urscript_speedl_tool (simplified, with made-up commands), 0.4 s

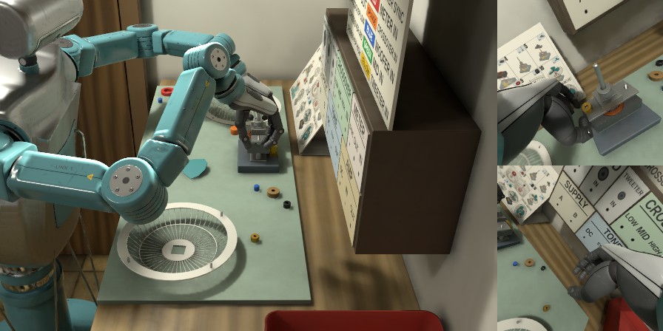R 24 624 1052, 0 100 0, 97 0 23, 24, tips 15 28 124, 24 66 125, 6 66 126. L 32 771 1412, 0 97 -24, -100 0 -2, 11, tips 17 -29 106, 17 -66 108, 6 -43 74. Base. Camera 1671, 0 54 84, 100 -1 0

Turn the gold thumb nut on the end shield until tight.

right: speedl(in_tool([0.000, 0.000, 0.000, 0.00, 0.00, 0.00]), a=5)
right: rq_move(192)
right: set_thumb([0.000, 0.000, 0.000])
right: set_index([0.000, 0.000, 0.000])
right: set_middle([0.000, 0.000, 0.000])
left: speedl(in_tool([-0.001, 0.017, 0.000, 0.00, 0.00, 0.00]), a=5)
left: rq_move(224)
left: set_thumb([0.000, 0.000, 0.000])
left: set_index([0.000, 0.000, 0.000])
left: set_middle([0.000, 0.000, 0.000])
set_base([0.000, 0.000, 0.000])
